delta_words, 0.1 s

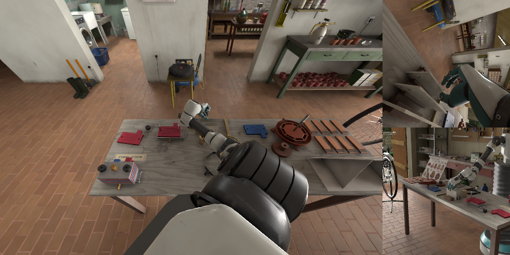R 104 627 642, 57 82 -1, 0 1 100, 17, tips 15 31 124, 24 63 125, 6 63 125, -10 40 66, -21 39 60. Base. Head -50 49. Camera 729, 0 75 66, 100 0 0

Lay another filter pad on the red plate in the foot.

R down 6 close 4t501504499i499498499m500499500r499500500l500500498 B500500500 E500500
